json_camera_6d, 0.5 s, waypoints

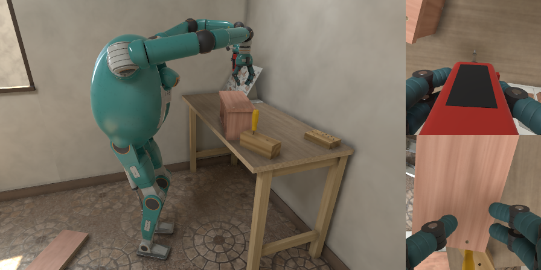R 211 -276 1308, 1 91 42, 95 -14 27, 30, tips 0 -24 146, 12 23 147, -12 23 147. L 219 -445 1627, 0 92 39, -38 -36 85, 35, tips 0 26 144, 12 -26 146, -12 -26 146. Base. Camera 1325, 1 -91 -41
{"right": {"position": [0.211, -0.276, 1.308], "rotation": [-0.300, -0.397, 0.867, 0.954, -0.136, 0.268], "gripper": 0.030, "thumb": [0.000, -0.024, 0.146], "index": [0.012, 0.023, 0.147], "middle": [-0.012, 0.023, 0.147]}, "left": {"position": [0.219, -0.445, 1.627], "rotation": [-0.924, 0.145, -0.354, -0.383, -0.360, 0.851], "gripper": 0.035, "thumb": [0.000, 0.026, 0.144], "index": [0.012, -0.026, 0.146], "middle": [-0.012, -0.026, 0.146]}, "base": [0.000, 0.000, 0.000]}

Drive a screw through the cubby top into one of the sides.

{"right": {"position": [0.210, -0.276, 1.308], "rotation": [-0.300, -0.397, 0.867, 0.954, -0.137, 0.268], "gripper": 0.031, "thumb": [0.000, -0.025, 0.145], "index": [0.012, 0.024, 0.146], "middle": [-0.012, 0.024, 0.146]}, "left": {"position": [0.203, -0.452, 1.596], "rotation": [-0.942, 0.125, -0.310, -0.334, -0.367, 0.868], "gripper": 0.020, "thumb": [0.000, -0.019, 0.117], "index": [0.012, 0.012, 0.129], "middle": [-0.012, 0.012, 0.129]}, "base": [0.000, 0.000, 0.000]}
